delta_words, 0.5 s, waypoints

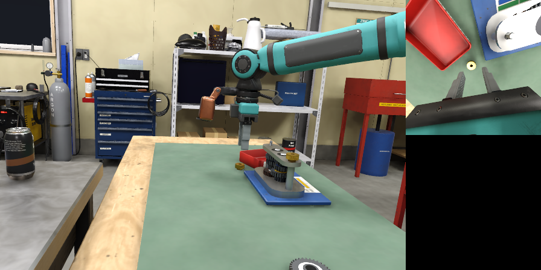R 128 205 880, 0 100 0, 5 0 -100, 40. Camera 1098, 1 21 98, 100 -5 0

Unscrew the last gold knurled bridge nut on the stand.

R right 29 up 51 near 74 cw 63
